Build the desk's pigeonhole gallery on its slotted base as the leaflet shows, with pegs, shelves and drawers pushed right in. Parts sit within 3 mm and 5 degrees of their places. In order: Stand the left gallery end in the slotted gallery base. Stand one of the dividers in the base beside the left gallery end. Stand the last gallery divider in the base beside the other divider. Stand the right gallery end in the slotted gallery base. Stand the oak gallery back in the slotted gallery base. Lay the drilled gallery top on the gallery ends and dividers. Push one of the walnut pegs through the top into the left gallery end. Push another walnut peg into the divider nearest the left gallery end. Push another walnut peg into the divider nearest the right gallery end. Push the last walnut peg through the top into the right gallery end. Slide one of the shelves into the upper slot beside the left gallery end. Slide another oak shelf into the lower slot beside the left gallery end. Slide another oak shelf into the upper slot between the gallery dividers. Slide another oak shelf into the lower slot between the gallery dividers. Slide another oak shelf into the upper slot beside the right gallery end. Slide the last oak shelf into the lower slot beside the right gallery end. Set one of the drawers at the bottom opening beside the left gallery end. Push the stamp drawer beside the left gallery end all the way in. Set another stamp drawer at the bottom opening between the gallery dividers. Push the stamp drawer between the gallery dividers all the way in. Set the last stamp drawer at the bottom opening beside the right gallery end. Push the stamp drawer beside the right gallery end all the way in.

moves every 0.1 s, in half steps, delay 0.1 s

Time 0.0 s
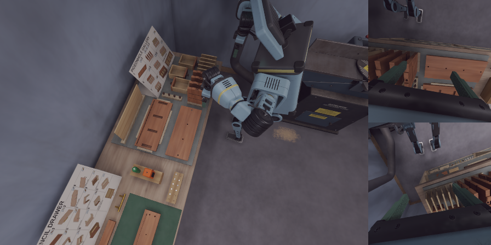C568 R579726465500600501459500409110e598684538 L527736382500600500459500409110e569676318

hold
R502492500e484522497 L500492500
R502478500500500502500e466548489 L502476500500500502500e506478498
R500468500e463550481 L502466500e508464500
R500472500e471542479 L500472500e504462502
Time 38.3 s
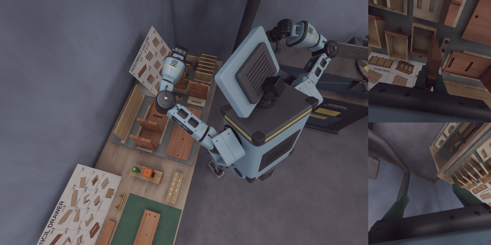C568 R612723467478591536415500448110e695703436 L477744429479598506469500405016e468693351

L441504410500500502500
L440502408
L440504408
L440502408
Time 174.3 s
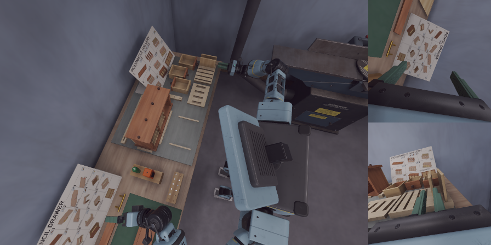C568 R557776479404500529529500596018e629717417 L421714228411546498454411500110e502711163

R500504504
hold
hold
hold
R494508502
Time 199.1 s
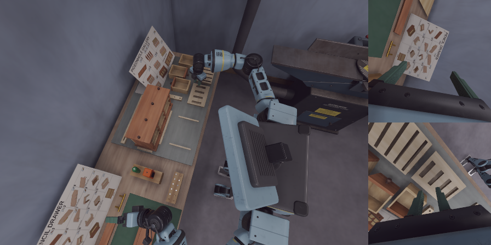C568 R514767433500600500566500425031e591710422 L421714228411546498454411500110e503711163

B513472520
B515470523
B515469523
B514471522
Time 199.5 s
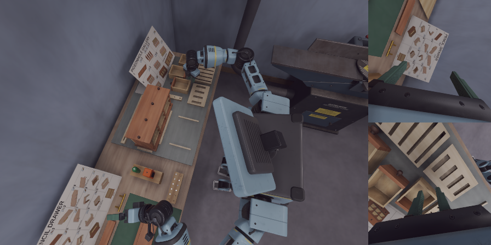C568 R503768441500600500570500429031e580710434 L422714231411546492454411497110e508711170

B512475519
B510481515
B506488510
B502495504
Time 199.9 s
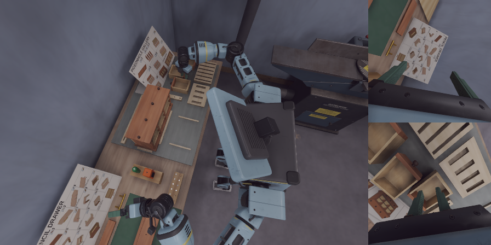C568 R491768448500600500574500433031e568710446 L423714233412546487455411495110e512711178

hold
hold
hold
hold
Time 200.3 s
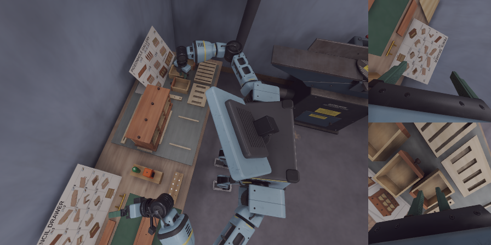C568 R490767448500600500575500434031e567710447 L423714233412546486455411494110e513711179

hold
hold
hold
R500500500500504500500
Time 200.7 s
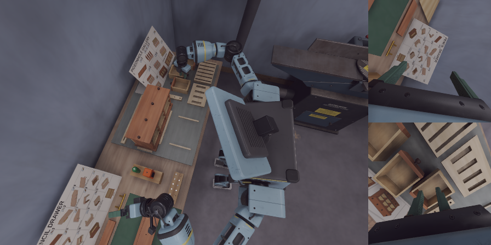C568 R490768448500600500575500434031e567710447 L423714233412546486455411494110e513711179

R498502500500510500500
R496502500500518500500
R494504500500526500500
R494504500500532500500
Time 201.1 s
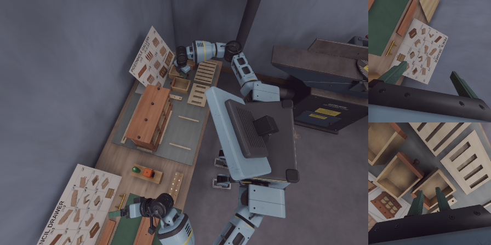C568 R489768448500600500567500426031e566710447 L423714233412546486455411494110e513711179

R494504500500534500500
R492504502500536500500
R492504502500538500500
R492504500500536500500
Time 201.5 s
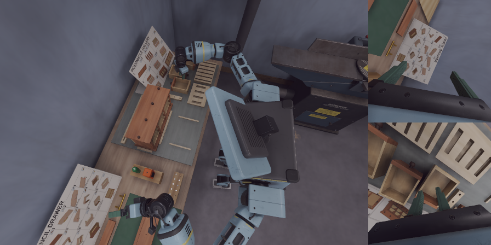C568 R488769449500600500545500411031e565711446 L423714233412546486455411494110e513711179

R494504500500536500500
R494504502502536500500
R492504502502536500500
R492504500500536500500e490494496
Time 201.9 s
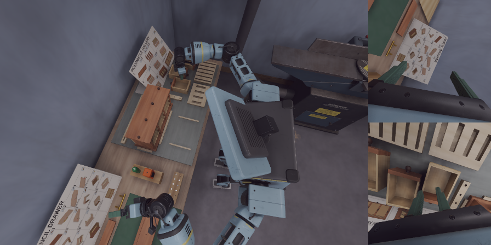C568 R486770449500600501519501402031e563711446 L423714233412546486455411494110e513711179

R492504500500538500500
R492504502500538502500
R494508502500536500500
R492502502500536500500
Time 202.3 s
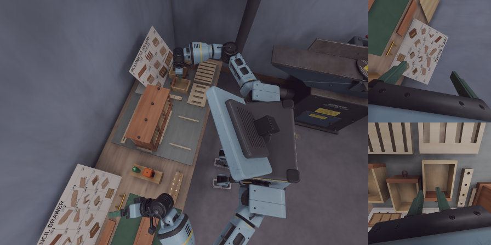C568 R485771449500600501490501401031e562711445 L423715233412546486454411494110e513711179

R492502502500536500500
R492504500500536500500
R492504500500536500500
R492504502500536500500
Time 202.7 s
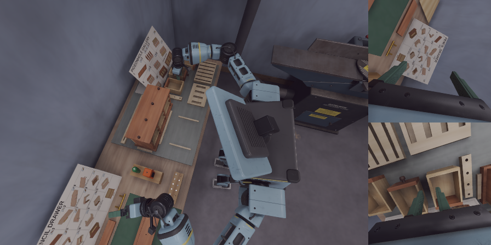C568 R483772449500600501462501407031e560711445 L423714233412546486455411494110e513711179

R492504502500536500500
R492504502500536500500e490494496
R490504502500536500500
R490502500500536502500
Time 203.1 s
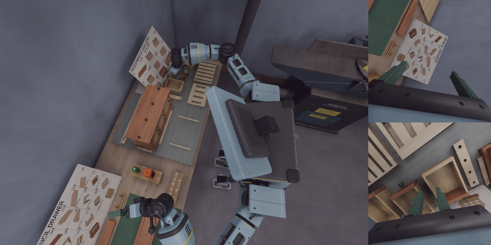C568 R481773450500600501435500424031e557711444 L423714233412546486455411494110e513711179

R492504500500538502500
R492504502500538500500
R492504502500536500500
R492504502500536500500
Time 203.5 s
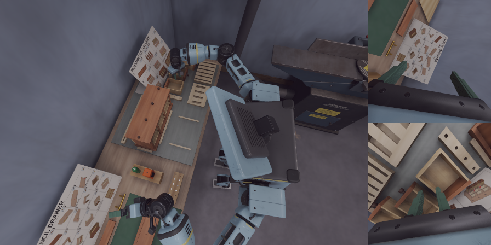C568 R479773450500600500418500442031e556711443 L423714233412546486455411494110e513711179

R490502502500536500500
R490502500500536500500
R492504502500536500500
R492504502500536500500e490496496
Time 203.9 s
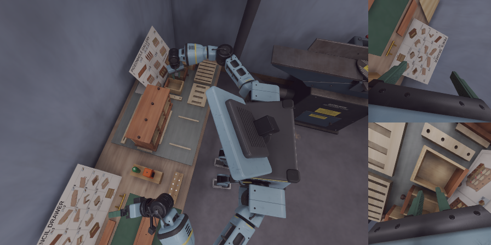C568 R477774451500600501405500467031e554712442 L423714233412546486455411494110e513711179

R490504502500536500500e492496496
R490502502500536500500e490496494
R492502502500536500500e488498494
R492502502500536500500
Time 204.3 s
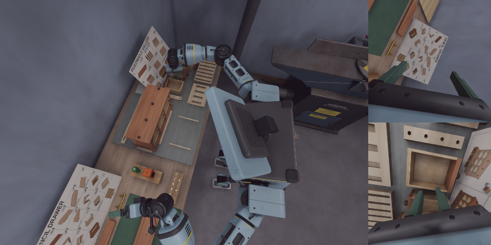C568 R475774451499600500400499498031e551711441 L423714233412546486455411494110e513711179

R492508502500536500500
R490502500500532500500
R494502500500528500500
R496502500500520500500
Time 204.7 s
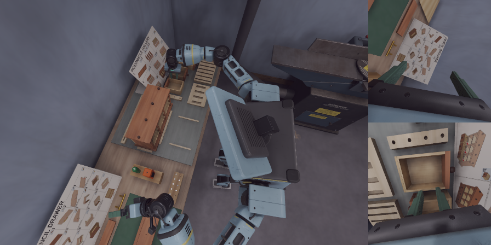C568 R473775452500600500402500521031e549712440 L423714233412546486455411494110e513711179

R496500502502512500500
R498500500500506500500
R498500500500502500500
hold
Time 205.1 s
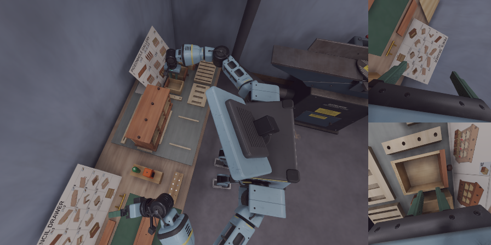C568 R473776452500600501404500529031e549712440 L423714233412546486455411494110e513711179

R500500500
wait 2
R488502500500502500500
R474506499
R452512496500502500500
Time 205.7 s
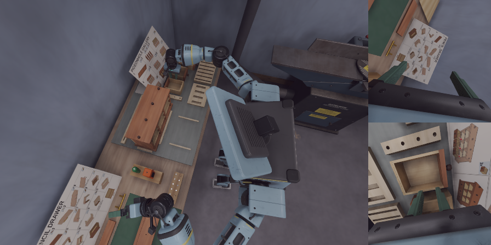C568 R472776452500600501405500530031e547712439 L423714233412546486455411494110e513711179

R438518494500504500500
R454534496
R478550499
R494546502
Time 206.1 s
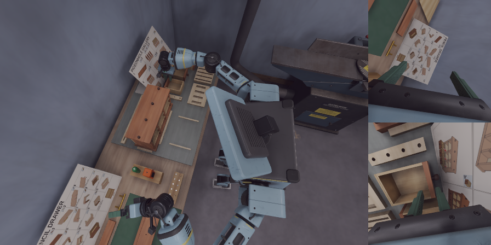C568 R461780451500600500405500532031e535716431 L423715233412546486454411494110e513711179

R500530502
R500514500
hold
hold
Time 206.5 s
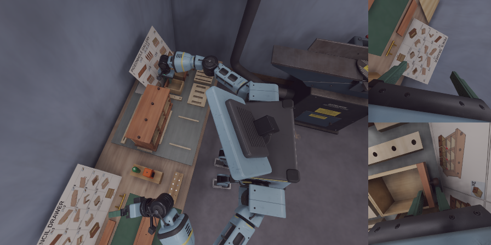C568 R460787451500600501405500532031e533720429 L423714233412546486455411494110e513711179

R500502500500500500470
hold
R500500500
hold
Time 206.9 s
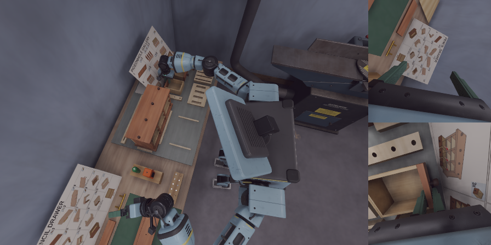C568 R460788451500600501405500532012e533720429 L423714233412546486455411494110e513711179

R500498500
R500488500
R502472500
R504452498e510470512
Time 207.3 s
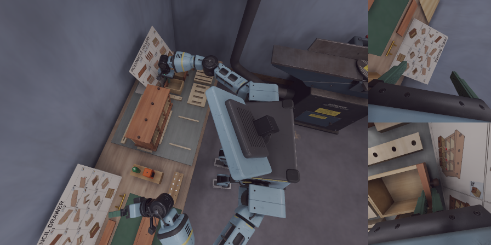C568 R460786451500600501405499532012e533719429 L423714233412546486454411494110e513711179

R506436496500498500500e515462513
R518438491500490500500e527468523
R527448485498482500500e539472529
R539476479500474498500
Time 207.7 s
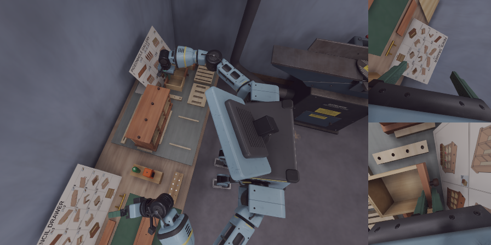C568 R463774450499600501404499527012e538712433 L423714233412546486455411494110e513711179

R545490472500466498500
R547498470498464498500
R547498468498464500500
R547500470500464500500
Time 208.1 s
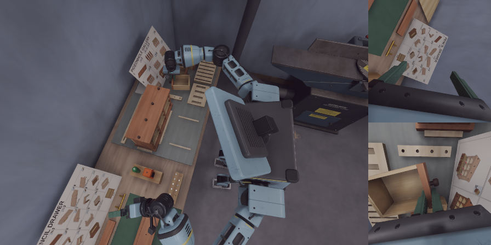C568 R473772444499600501400499502012e548710440 L423714233412546486455411494110e513711179

R547500470500464498500
R547498470498464498500
R545498470498464498500
R547500470500464498500
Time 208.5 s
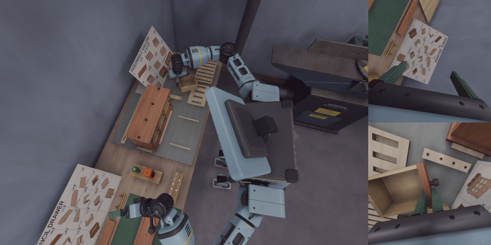C568 R483772437499600501403499474012e559711444 L423714233412546486455411494110e513711179

R547500470500464498500e536494511
R547498470500464498500
R547498470500464498500
R547502470500464498500
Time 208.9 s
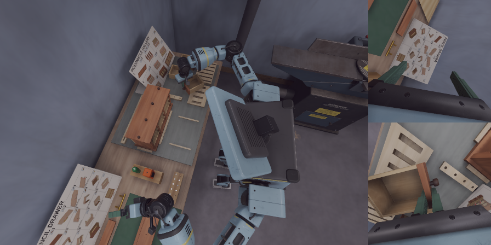C568 R493771430499600501415500448012e567710447 L423714233412546486455411494110e513711179

R545500470500464498500
R547498470500464498500
R543498472498468498500
R525500483498480498500
